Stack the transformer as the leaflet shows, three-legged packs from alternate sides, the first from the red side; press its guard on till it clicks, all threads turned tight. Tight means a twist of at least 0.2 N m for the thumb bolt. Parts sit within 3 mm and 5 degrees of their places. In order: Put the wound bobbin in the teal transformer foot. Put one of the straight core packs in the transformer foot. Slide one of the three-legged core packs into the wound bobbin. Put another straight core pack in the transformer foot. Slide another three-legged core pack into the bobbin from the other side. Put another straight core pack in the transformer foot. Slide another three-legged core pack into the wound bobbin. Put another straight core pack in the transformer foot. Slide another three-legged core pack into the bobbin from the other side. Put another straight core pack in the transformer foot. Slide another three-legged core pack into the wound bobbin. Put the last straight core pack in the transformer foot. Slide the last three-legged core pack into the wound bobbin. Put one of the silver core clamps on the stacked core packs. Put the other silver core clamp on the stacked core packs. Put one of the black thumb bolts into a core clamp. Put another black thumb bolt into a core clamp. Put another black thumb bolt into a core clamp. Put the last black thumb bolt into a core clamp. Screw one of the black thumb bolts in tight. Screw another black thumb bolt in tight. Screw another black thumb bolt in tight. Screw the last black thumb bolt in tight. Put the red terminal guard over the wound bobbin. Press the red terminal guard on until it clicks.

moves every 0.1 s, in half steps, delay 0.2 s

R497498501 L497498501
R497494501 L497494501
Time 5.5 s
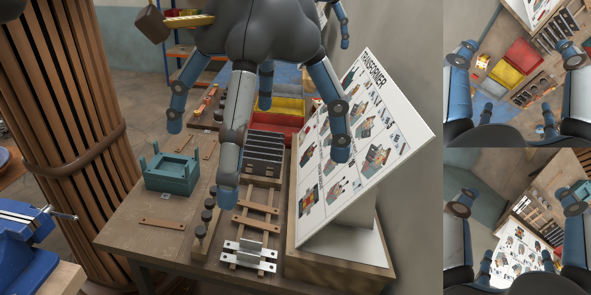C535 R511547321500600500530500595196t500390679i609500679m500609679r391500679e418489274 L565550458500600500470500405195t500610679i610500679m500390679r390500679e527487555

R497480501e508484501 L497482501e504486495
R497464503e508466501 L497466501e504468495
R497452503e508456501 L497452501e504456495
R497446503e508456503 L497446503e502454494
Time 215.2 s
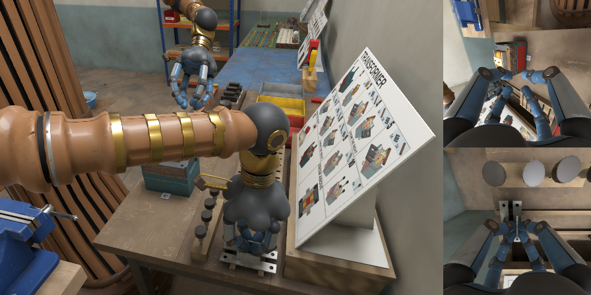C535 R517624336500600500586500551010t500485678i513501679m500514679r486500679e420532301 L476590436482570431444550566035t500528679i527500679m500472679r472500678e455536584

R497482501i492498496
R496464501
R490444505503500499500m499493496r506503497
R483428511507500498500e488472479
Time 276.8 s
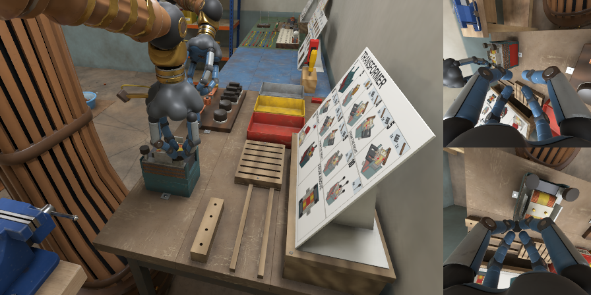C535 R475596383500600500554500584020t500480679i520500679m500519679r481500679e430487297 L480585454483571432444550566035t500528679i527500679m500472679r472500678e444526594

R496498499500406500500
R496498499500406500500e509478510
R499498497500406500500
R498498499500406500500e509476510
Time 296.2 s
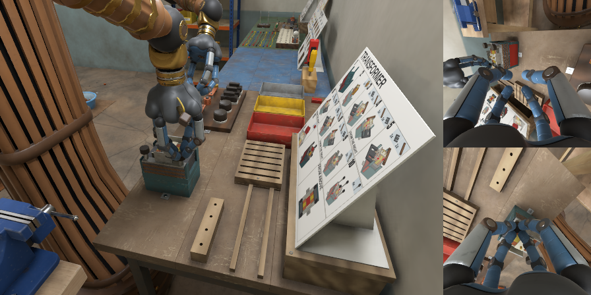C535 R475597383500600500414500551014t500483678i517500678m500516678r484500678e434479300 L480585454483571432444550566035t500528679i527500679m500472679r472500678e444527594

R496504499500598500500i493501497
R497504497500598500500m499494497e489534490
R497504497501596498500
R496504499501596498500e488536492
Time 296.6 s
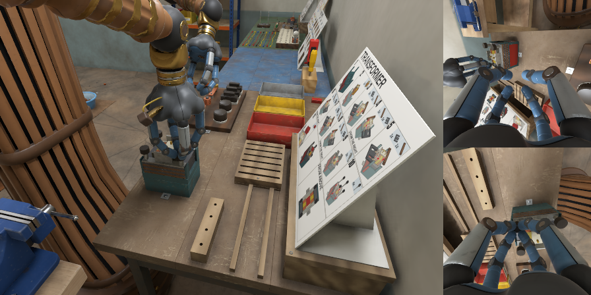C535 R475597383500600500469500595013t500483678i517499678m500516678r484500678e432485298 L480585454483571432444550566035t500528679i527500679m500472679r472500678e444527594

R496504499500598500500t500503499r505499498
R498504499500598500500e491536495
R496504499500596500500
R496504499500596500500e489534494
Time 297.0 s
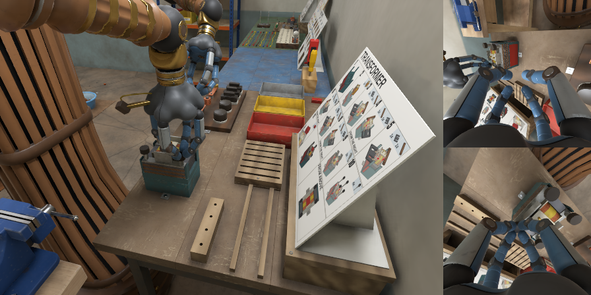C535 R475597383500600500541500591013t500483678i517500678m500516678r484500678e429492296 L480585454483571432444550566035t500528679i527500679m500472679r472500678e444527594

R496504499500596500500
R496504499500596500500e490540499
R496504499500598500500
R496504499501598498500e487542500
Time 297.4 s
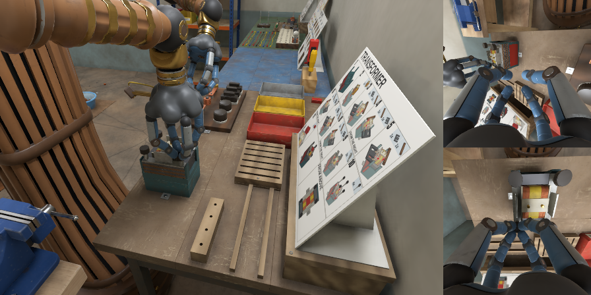C535 R475597383500600499594500533013t500484678i516500678m499516678r484500679e426501295 L480585454483571432444550566035t500528679i527500679m500472679r472500678e444527594

R496504499501598498500
R496504499502598501500e485546501
R496504499502600501500i494501497m501494497r506500497
R496504501500602500500e486546504
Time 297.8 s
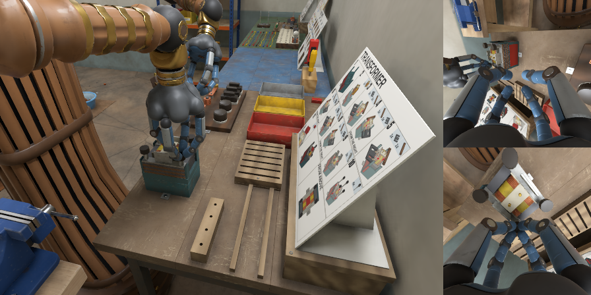C535 R475597383500600499595500470013t500484678i516500678m499516678r484500679e424507294 L480585454483571432444550566035t500528679i527500679m500472679r472500678e444527594

R497504501500602500500
R497504501500600500500r506499497e485550507
R497504501501600498500
R497506501499574497500e489538507
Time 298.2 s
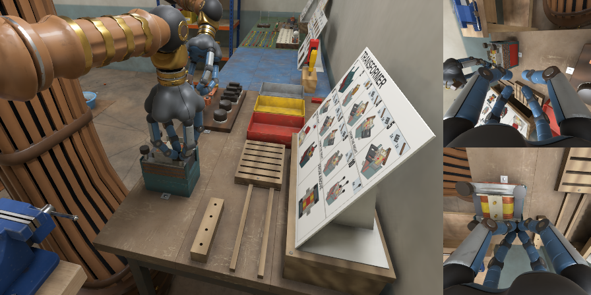C535 R475597383500600500549500413012t500484678i516500678m500516678r484500678e420517295 L480585454483571432444550566035t500528679i527500679m500472679r472500678e444527594

R496504499500534500500
Ri495500497r506500497
R497506501
hold
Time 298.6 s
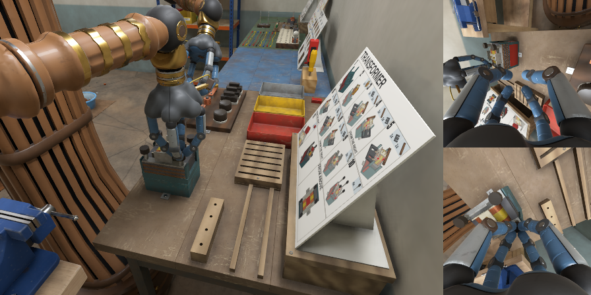C535 R475597383500600500499500400011t500485677i515500678m500515678r484500678e418524296 L480585454483571432444550566035t500528679i527500679m500472679r472500678e444527594

R497500501500512500500t500501499i496500498m500495497r505499497
R498494499500526500500t500499500i500499500m500499499r501499499
R498492499500500500500t500496502i504500502m500504501r496499501
R497494501500446500500t500495502i505500502m500506502r495500502e512470496
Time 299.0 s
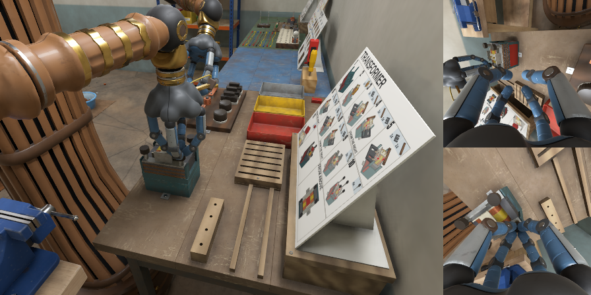C535 R475597383500600500490500401009t500485677i514500677m500514677r486500677e417525296 L480585453483571432444550566035t500528679i527500679m500472679r472500678e444527594

R496496501500412500500
R496498499500402500500e517450493
R499498497500402500500r499500500
R499498497500402500500e516456497
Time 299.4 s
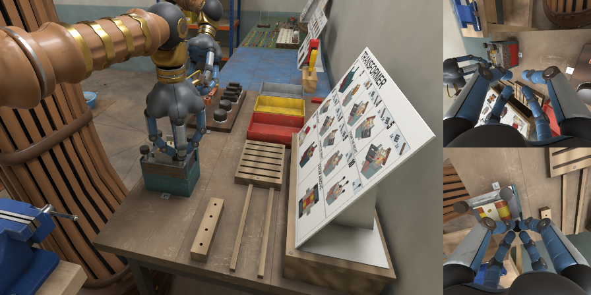C535 R475596383500600499545500411020t500480679i519500679m500520679r481500679e420517295 L480585454483571432444550566035t500528679i527500679m500472679r472500678e444527594

R498500499502402501500
R496500499502404501500e511460498
R496498499500406500500
R498498499500406500500e516462503
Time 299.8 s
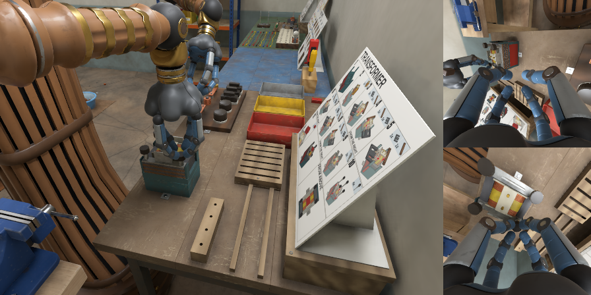C535 R475596383500600500590500457020t500480679i519500679m500520679r481500679e423510294 L480585454483571432444550566035t500528679i527500679m500472679r472500678e444527594

R498498499500406500500
R496498499500406500500e513464505
R496498499500406500500
R498498499502406501500
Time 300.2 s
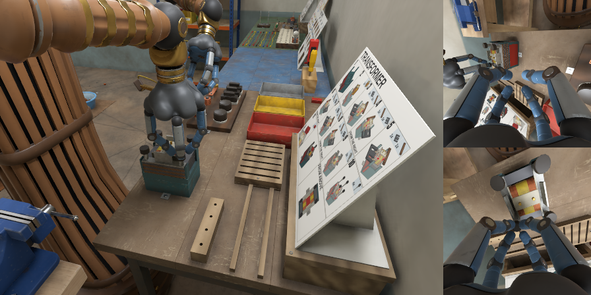C535 R475596383500600499596500528020t500480679i519500679m500520679r481500679e426501294 L480585454483571432444550566035t500528679i527500679m500472679r472500678e444527594

R498500499500406500500e513470506
R497500497500408500500
R498498499500408500500e511470506
R498498499500406500500
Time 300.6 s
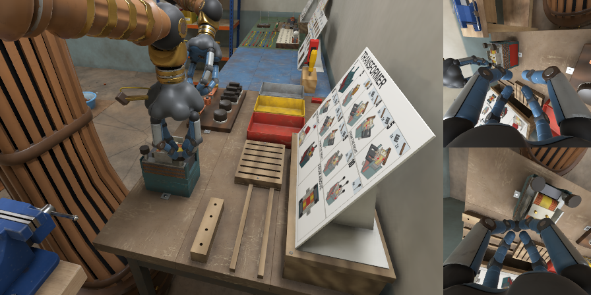C535 R475596383501600500553500585020t500480679i519500679m500520679r481500679e428494295 L480585454483571432444550566035t500528679i527500679m500472679r472500678e444527594

R496498499500406500500e514470509
R496498499500406500500
R496498499500406500500
R498500499500406500500e510474508
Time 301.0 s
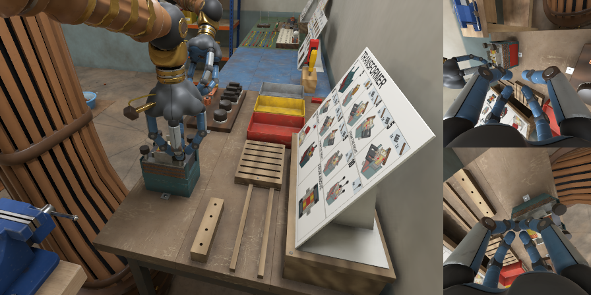C535 R475596383500600500474500597020t500480679i519500679m500520679r481500679e431486297 L480585454483571432444550566035t500528679i527500679m500472679r472500678e444527594

R499498497500406500500
R498498499500406500500e512476513
R496500499500408500500i499500500m500499500
R496504499500422500500t500503500i498500500m500497500r502500500
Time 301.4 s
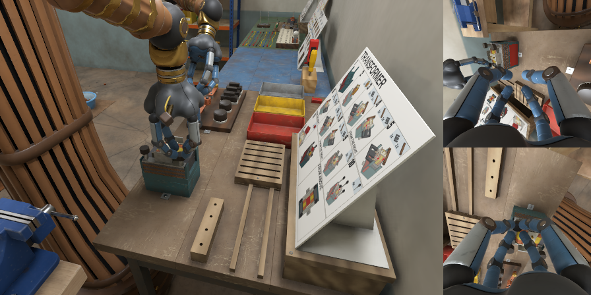C535 R475596383500600500422500562020t500480679i519500679m500520679r481500679e432481299 L480585454483571432444550566035t500528679i527500679m500472679r472500678e444527594

R497512497500446500500t500507497i489500495m500489495r510500495e508494507
R499512497501496498500t500502500i497500500m500497500r503500500
R498506499501554498500t500504498i494500497m500493497r506500497
R498506499500586500500m500493496e496532494
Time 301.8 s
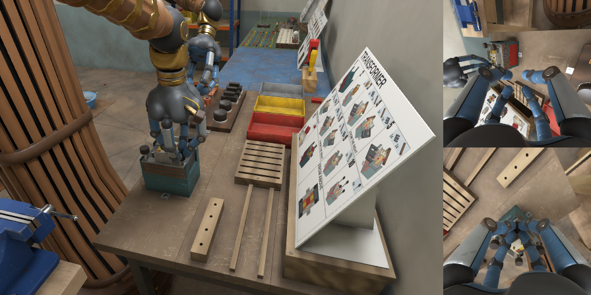C535 R475598383500600500402500521014t500483678i516500678m500517679r483501678e434478300 L480585454483571432444550566035t500528679i527500679m500472679r472500678e444527594

R498506499500596500500i493500496
R498506499500598500500i494500497e489534488
R498506499501598498500
R496506499501596498500e489532490
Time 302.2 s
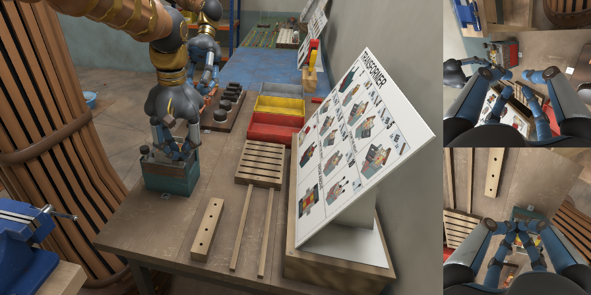C535 R475598383500600500438500578013t500483678i516500678m501516678r484500678e432484298 L480585454483571432444550566035t500528679i527500679m500472679r472500678e444527594

R496506499502596501500
R498506499502596501500e491536495
R498506499500598500500
R496506499500598500500
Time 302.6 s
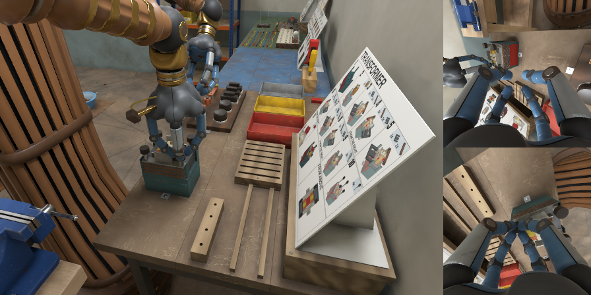C535 R475598383500600500505500600013t500483678i516500678m501516678r484500678e430490296 L480585454483571432444550566035t500528679i527500679m500472679r472500678e444527594

R496506499500596500500i494501497m499495498r505499497e487540494
R496506499500596500500
R498506499501596498500e489534496
R496506499501598498500
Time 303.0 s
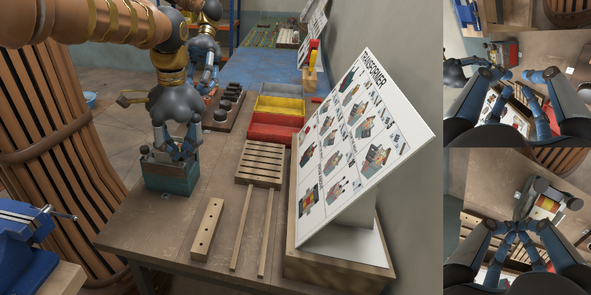C535 R475598383500600500570500571013t500483678i516500678m500516678r484500677e427498295 L480585454483571432444550566035t500528679i527500679m500472679r472500678e444527594

R496506499500598500500
R498506499500598500500e489544500
R498506499500600500500r504498498
R496506499500600500500e485548501
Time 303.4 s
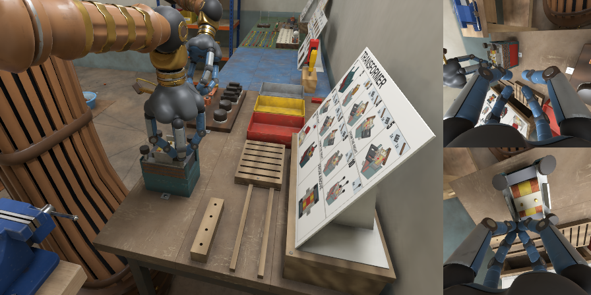C535 R475598383500600500599500515013t500484678i516499678m501516678r484501677e425504294 L480585454483571432444550566035t500528679i527500679m500472679r472500678e444527594

R496506499500600500500
R496508499500602500500i495502498m498495498r504499499e485550506
R496508499501602498500m498495497r505498498e483548505
R496508501501602498500t500502499i495502498m498494497r506497498e483552507
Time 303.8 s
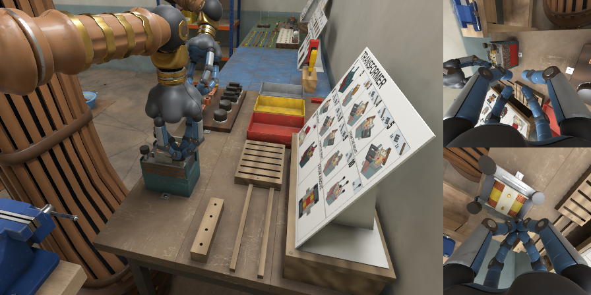C535 R475597383500600500577500436009t500486677i514498676m502514677r485503677e421515295 L480585454483571432444550566035t500528679i527500679m500472679r472500678e444527594

R496508501500602500500t500503499i494503497m497493497r507497497e482556509
R496508501500600500500t500503498i493503496m497492496r508496496e483556513
R496508501500572500500t500504498i491503495m497491495r509496495e486542510
R496508501500532500500t500504498i490502495m496490494r511495494
